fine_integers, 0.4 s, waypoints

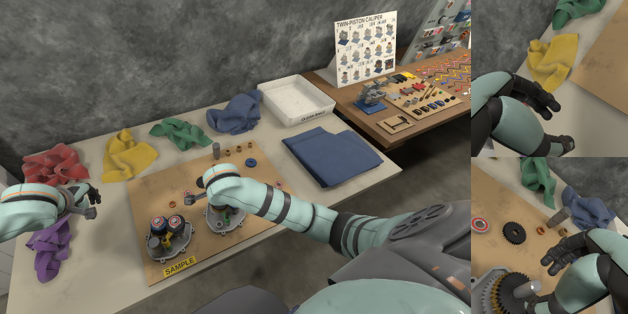R 412 -182 124, 0 1 -100, 91 -42 -1, 36, tips 13 15 104, 20 65 105, 5 63 105. L 508 131 153, 0 0 -100, -96 28 0, 30, tips 13 -18 105, 20 -60 106, 6 -60 105. Base. Camera 77 -38 688, 57 -33 -75, -49 -87 2
41165,-18160,12360,-26401,-16904,-4,3615,1291,1515,10441,1979,6519,10517,519,6262,10521,50790,13106,15285,18896,-25079,13,2963,1312,-1814,10472,2027,-6028,10585,564,-6047,10532,0,0,0

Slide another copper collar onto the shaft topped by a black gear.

45603,-25428,15345,-24032,-20123,66,2973,1286,1815,10442,1986,6055,10517,528,5972,10521,50908,2534,10841,18897,-25096,39,2973,1299,-1818,10475,2024,-6033,10583,561,-6053,10529,16,-9,0
